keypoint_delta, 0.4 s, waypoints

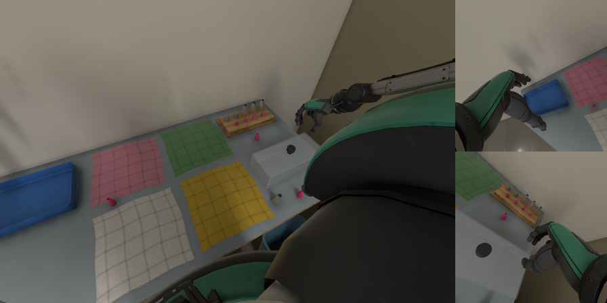R 294 450 502, 1 100 2, -47 -1 88, 40, tips 15 19 124, 24 74 125, 6 75 126, -10 40 66, -21 39 60. L -506 215 215, 0 100 0, 58 0 -81, 96, tips 15 12 123, 21 -106 124, 4 -106 125, -13 -107 122, -28 -104 102. Base. Head -36 49. Camera 591, 1 77 64, 100 -2 0

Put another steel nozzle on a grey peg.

R566525361510499496491501495t500500500m500500500l499500500 L500500500 B500500500
